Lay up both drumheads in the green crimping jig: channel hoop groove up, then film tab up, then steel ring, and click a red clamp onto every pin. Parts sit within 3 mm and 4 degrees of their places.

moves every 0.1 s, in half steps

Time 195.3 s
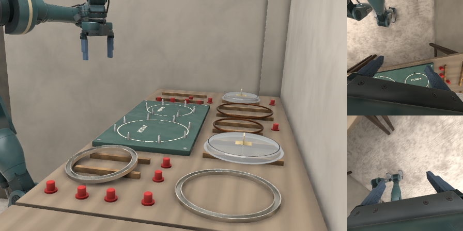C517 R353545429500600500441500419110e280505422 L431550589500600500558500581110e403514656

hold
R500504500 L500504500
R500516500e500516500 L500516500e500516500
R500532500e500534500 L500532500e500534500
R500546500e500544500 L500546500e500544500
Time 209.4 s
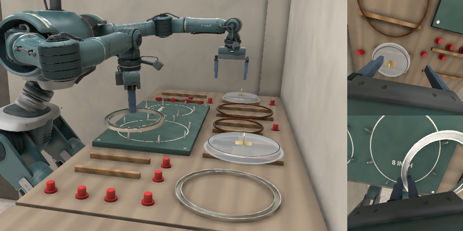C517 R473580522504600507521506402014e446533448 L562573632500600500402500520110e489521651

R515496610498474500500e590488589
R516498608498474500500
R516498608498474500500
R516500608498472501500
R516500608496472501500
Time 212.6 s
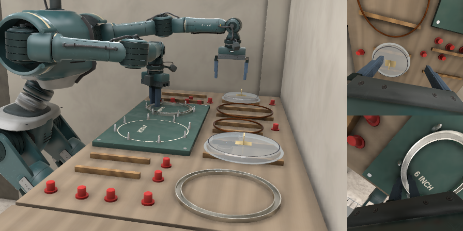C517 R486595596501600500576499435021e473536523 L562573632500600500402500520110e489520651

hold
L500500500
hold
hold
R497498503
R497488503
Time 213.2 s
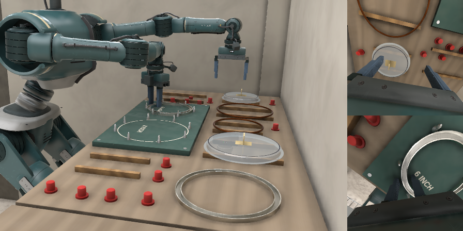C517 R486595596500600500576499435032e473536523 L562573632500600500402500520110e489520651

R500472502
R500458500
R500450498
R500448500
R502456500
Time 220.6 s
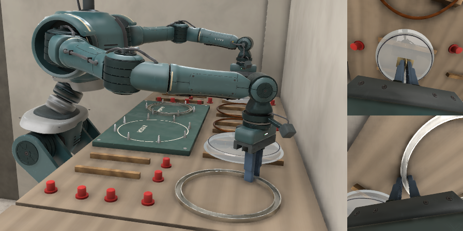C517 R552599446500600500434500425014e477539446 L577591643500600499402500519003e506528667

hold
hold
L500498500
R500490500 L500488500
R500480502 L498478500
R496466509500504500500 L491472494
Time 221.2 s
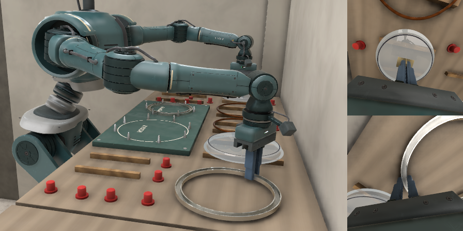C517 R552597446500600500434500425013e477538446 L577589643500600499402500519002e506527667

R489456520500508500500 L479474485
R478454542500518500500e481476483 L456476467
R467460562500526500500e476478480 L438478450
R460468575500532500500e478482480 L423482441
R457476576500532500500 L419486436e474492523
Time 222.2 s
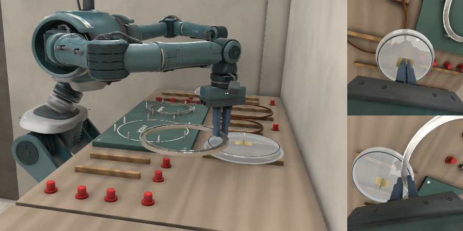C517 R535583479501600500407501464013e470531440 L542580617500600500402500519002e496523676

R457492576502532500500 L415494433
R459494579501534502500 L415496433e514488485
R459496579500534500500 L417498433e519482480
R459498577500534500500 L417500433
R459502577502532500500 L415500435
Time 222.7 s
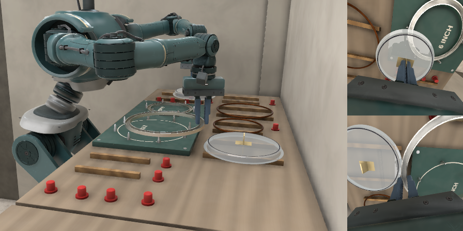C517 R525582497501600500400501490013e474531443 L522579602500600501402500519002e500520672

R462506575501532502500 L417502435
R464512567501530502500 L422504439
R470518557502524500500 L434508448e537482449
R478522542500518500500 L448512459
R486520525500510500500 L465512473
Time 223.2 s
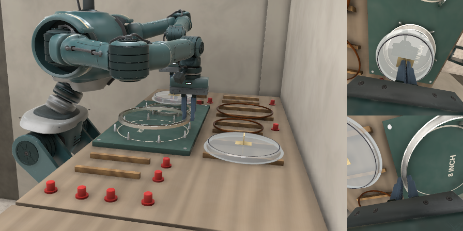C517 R516585515501600500402501517013e481532449 L501581586499600501402499519002e509516660

R493516513 L481512485
R499508504502502500500 L494508492
L499504498
R500500500
hold
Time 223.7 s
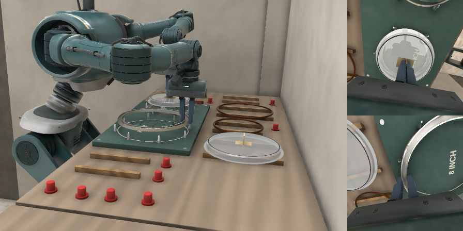C517 R515587517501600501402501520013e481534449 L499583584499600500402499519002e511516657

hold
hold
R499508498500498502500 L502508500
R499518496500496502500 L502516500
R500526498 L500526500500500498500
R500530500 L500532500
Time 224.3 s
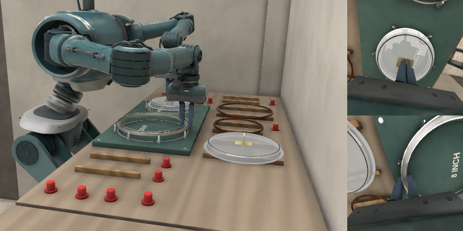C517 R515591516500600501402500518013e481535449 L499587584500600501402500519002e512518657

R500528500 L500530500
R500524500 L500522500
R500512500 L500510500
hold
R500500500500500498500
R500500500
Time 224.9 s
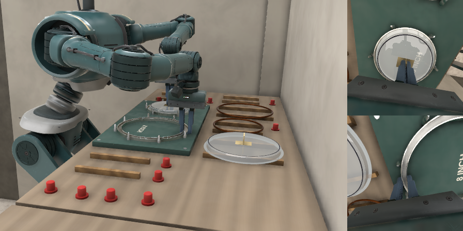C517 R515595516500600500402500518013e481537449 L499590584500600500402500519002e513520657

hold
R500500500500500498513 L500502502500500500524
hold
hold
hold
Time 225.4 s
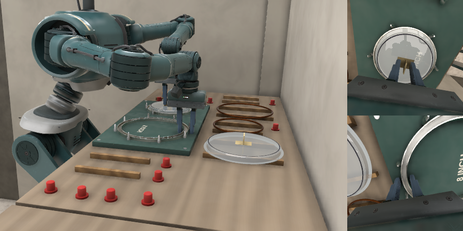C517 R515595516501600500402501518026e481537449 L499590584499600500402499519025e512521657

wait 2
L500498498
R500496500 L500488498
R500488500 L502476500
R500478500 L506468501500498500500
R500472500 L512466503500496500500
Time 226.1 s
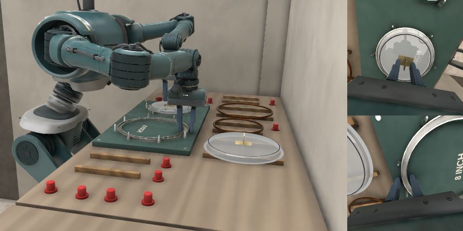C517 R515593516501600501402501518026e481536449 L499586584500600500402500519026e512519657

R503470497 L535472510500488500500
R508472494 L559480520502480500500
R522474485 L582488527501474502500e481500528
R532474477 L596494531500468502500e482500525
R542476469 L603496534500466502500
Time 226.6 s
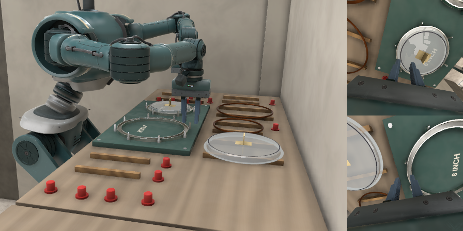C517 R518586513501600501402501518026e480533448 L516581589498600500400498500026e507518663

R550478462 L603498534500466502500
R555482459500500502500 L601500534500466500500
R557484460 L601500532500466500500
R557486460 L601502532500466500500
R555488457498500500500 L603502532500466502500
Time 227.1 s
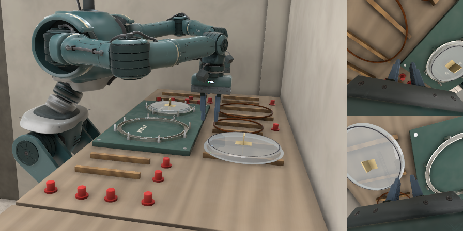C517 R531581504500600501402499518026e481531449 L540581597497600499404496472026e508520664

R555490457 L603504532500466502500e518502475
R557492460 L601504532500466500500e522498468
R554494461 L601506532500466500500
R552498463 L601508532500466500500
R545502467 L600510530500468500500
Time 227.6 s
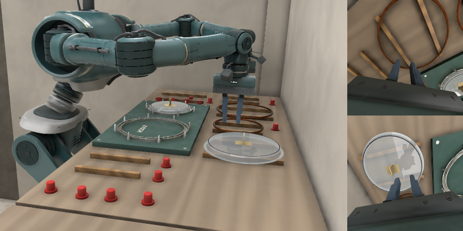C517 R545579494499600501402499518026e484530452 L567582605495600497417494444026e514521655

R537504472498502500500 L594512528500470500500
R530508478 L579514523500474498500
R522510485 L564516517499478498500
R512512491 L541514510499486498500
R505508495 L521514505500492500500
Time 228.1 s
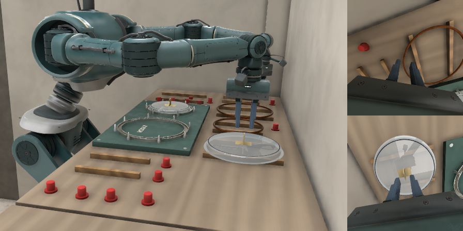C517 R553581487499600500402499519026e487531455 L588586611495600495434493426026e521526641

L510508502
R500502500
hold
hold
hold
R500510502
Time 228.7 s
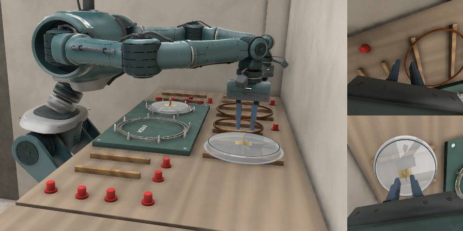C517 R554582487500600500402500519026e487531455 L589587612495600495435493425026e521527639

R500520502501500502500
R500534500
R500540500
R500536500
R498526500
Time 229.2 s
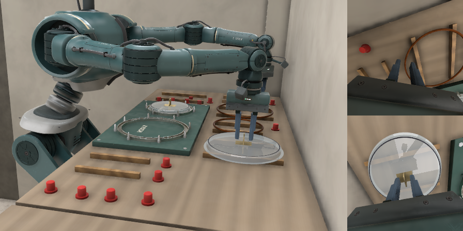C517 R554589487498600500402498519026e487535456 L589587612495600495435493425026e521527639

R500512500
R500504500
hold
hold
R500500500500500500474
hold
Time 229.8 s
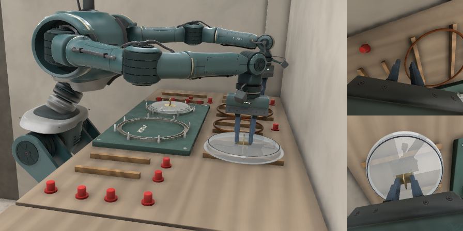C517 R554591487499600500402499519022e487536455 L589587612495600495435493425026e521527639

hold
hold
hold
hold
R500496500
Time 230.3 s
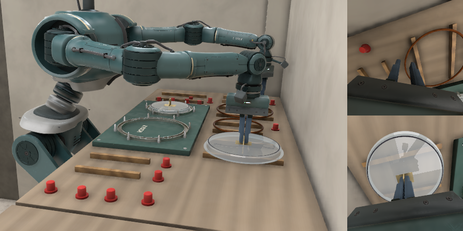C517 R554591487499600500402499519002e487536455 L589587612495600495435493425026e521527639

R500484500
R495474503e497480495
R486468507
R467470517
R443472532
